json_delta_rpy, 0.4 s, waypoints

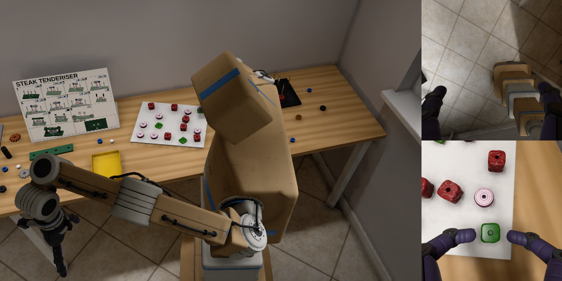R 136 -642 51, 47 -3 -88, -7 -100 0, 38, tips 0 -28 130, 0 27 131. L 482 256 421, 0 0 -100, 0 -100 0, 126, tips 0 75 146, 0 -74 147. Base. Camera 124 649 1336, -2 -64 -77, -100 2 1

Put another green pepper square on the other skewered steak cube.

{"right": {"position": {"x": 1.8, "y": 1.6, "z": -42.1}, "rotation": {"roll": 0.3, "pitch": -0.1, "yaw": 2.1}, "grip": 0.31, "thumb": {"thumb_x": 0.0, "thumb_y": 0.3, "thumb_z": -0.1}, "index": {"index_x": 0.0, "index_y": 0.1, "index_z": 0.0}}, "left": {"position": {"x": -0.2, "y": 0.2, "z": -0.1}, "rotation": {"roll": 0.0, "pitch": 0.1, "yaw": 0.0}}, "base": {"forward": 0.0, "left": -0.1, "turn_left": 0.0}}
